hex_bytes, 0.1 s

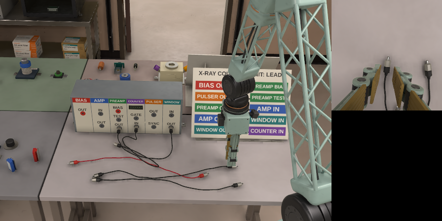R 273 1032 1126, 4 100 0, 2 0 -100, 28. Camera 1087, 1 58 81, 100 -2 0

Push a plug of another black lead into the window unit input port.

801800800800800800D7F
